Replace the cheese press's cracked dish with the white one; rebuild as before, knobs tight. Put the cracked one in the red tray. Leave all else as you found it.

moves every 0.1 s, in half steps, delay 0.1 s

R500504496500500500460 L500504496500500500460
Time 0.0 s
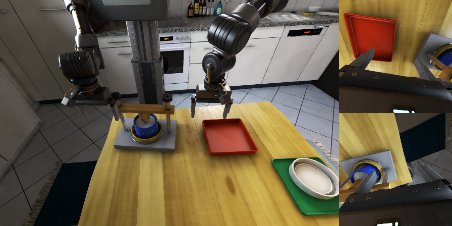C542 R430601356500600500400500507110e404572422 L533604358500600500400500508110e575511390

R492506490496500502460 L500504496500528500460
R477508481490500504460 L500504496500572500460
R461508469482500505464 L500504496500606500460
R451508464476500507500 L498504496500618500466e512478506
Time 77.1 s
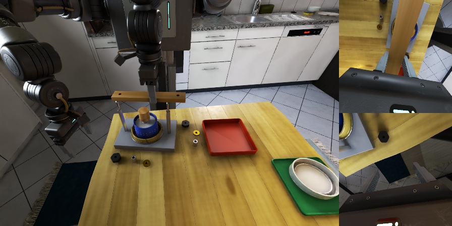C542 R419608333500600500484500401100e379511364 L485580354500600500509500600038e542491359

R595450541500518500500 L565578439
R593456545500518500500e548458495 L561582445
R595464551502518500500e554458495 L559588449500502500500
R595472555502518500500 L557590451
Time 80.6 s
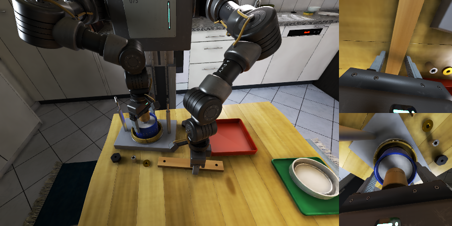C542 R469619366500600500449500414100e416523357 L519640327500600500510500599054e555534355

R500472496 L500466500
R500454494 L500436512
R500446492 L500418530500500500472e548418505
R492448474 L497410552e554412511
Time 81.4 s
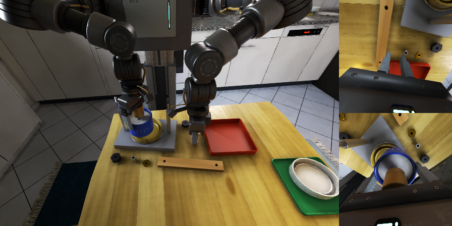C542 R464605353500600501449500414100e409512358 L517613345500600499510501599027e566512357

R464506387e486490502 L471440594
R465518392e498500500 L461450595
R466528390e504510498 L451456595
R467542394e518516498 L439468591
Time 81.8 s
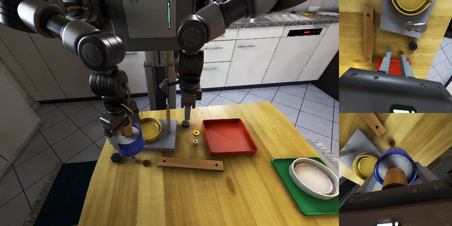C542 R456608332500600500449500414100e410514358 L510601364500600499510501599027e563504358

R469554398 L425478587
R477568414 L411494577
R483572432 L403508561e370490496
R491568458 L397528543e368510500
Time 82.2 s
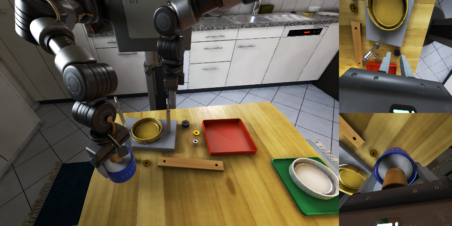C542 R452618316500600500449500414100e416521357 L496598378500600499510501599027e549502356

R496556476500502500500 L396546527e372528504
R500542490 L404566511e392548505
R502532492 L416580499e408558507
L442582493e430562509
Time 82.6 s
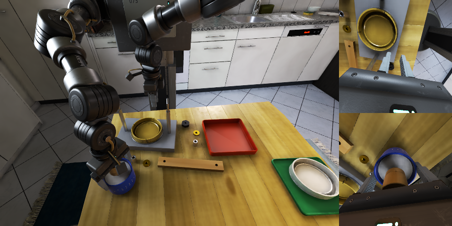C542 R450628313501600500449500414100e423532358 L475610383501600500510500599027e523512357

R502510494 L464574494e452550507
L486556494
L494538496
L498520496
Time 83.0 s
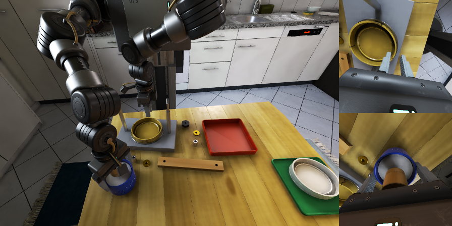C542 R450628313500600500449500414100e423532358 L471621382500600500510500599027e517521357

hold
hold
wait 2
L500512496
L500522496
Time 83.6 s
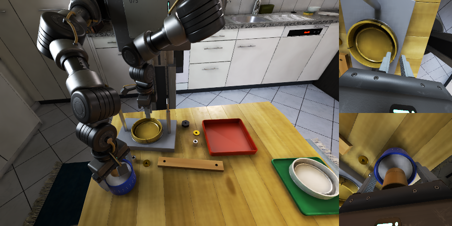C542 R451628313500600500449500414100e423532358 L470622382500600500510500599027e517522357

L500530496
L498530496
L498530496
L500526498
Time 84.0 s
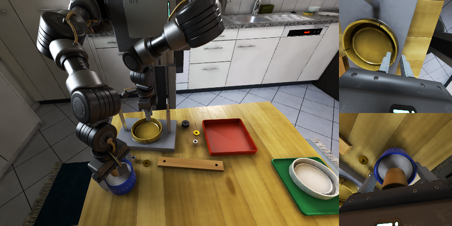C542 R451628313500600500449500414100e423532358 L470627382500600500510500599027e517526357

hold
L498508498
hold
L498504496500500500474
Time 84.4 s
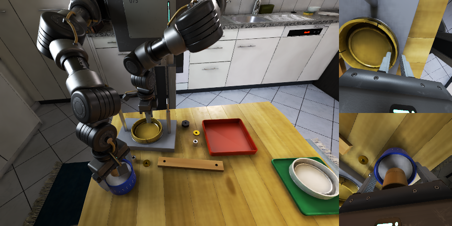C542 R450628313500600500449500414100e423532358 L471629382500600500510500599027e517528358

hold
hold
hold
hold
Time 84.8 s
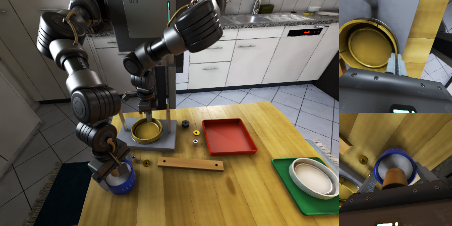C542 R450628313500600500449500414100e423532358 L470629382500600500510500599005e517528358

hold
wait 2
L500486498
L500466494
L498442476
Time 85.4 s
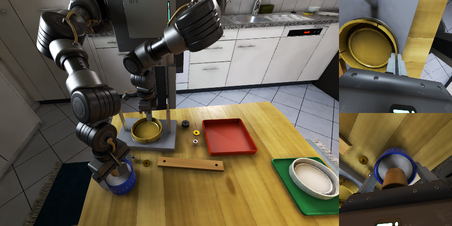C542 R451628313500600500449500414100e423532358 L470626382500600500510500599005e517526357

L503428458500500500500
L509420432e532416496
L519424418e540418499
L537432411e554428499
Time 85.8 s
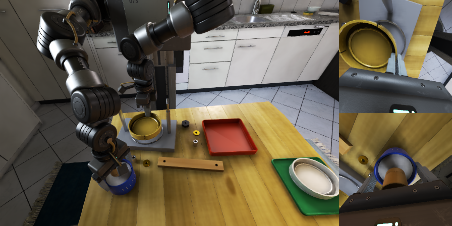C542 R450628313500600500449500414100e423532358 L472611371500600500510500599005e524513356

L557442417e570436499
L581456427e588448499
L597470443e596454503
L611484464e606464507
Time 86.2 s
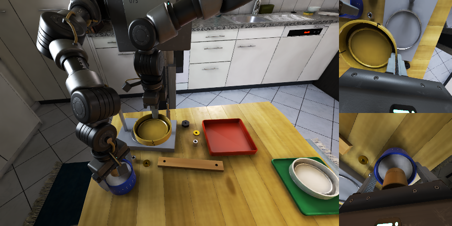C542 R450628313500600500449500414100e423532358 L484602358500600500510500599005e535506356

L616496480e610474512
L618508496e612486516
L618516506e612494520
L616524516e610500526
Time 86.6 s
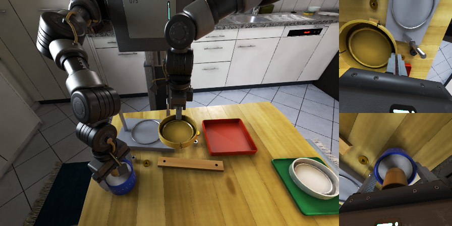C542 R451628313500600500449500414100e423532358 L510602356500600500510500599005e562503358

L614528522e608504531
L612532530e605508537
L608534533e603512541
L603540537
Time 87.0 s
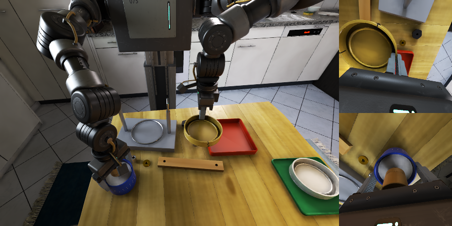C542 R451628313500600500449500414100e423532358 L529606360500600500510500599005e578506362

L603546541e613546558
L599552543
L593556541e605556571
L578556535e583556565
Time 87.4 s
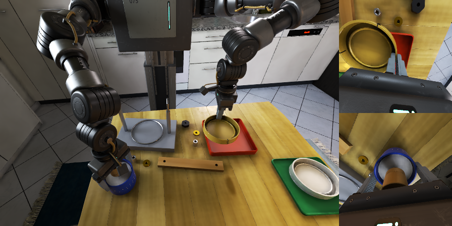C542 R451628313500600500449500414100e423532358 L549615369500600500510500599005e598515372

L558554527e563546553
L532544514
L514530504
L502516498
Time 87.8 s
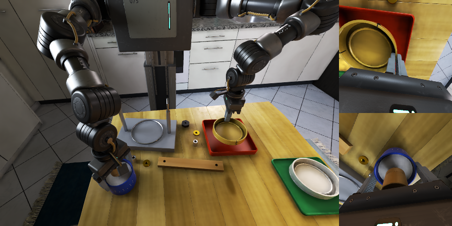C542 R451628313500600500449500414100e423532358 L560625374500600500510500599005e610525382

hold
hold
hold
hold
L500510498
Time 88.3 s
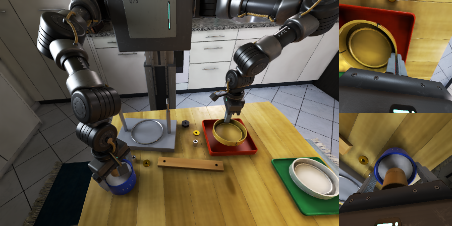C542 R451628313500600500449500414100e423532358 L560626374500600500510500599005e610526382

L500520498
L500528498
L500528498
L500528496498498500500
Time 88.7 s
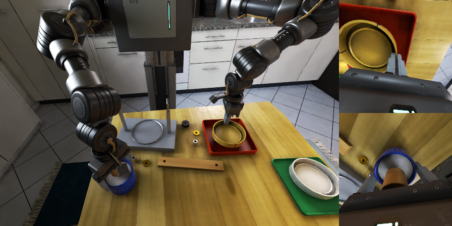C542 R451628313500600500449500414100e423532358 L560630375500600501510499599005e609529381

L500528496
L502526498
L502524498500500500514
L500516498
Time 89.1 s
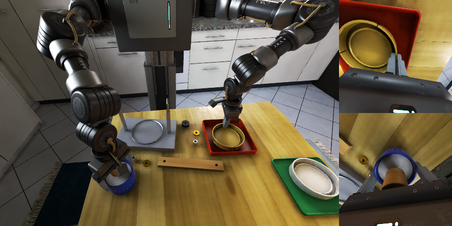C542 R451628313500600500449500414100e423532358 L560635375500600500509500600005e609532381

hold
hold
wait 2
L502488498
L502472494
